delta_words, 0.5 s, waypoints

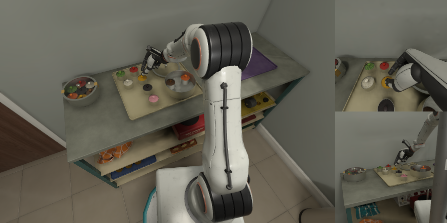R -141 627 723, -56 82 -10, -16 1 99, 5, tips 22 48 176, 22 86 178, 9 62 105, -14 57 93, -30 56 84. Camera 716, 0 82 57, 100 0 0

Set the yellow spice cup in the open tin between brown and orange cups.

R left 9 down 27 near 5 tipaway 0 close 1t500501500i500499500m500500500r500500500l500500500
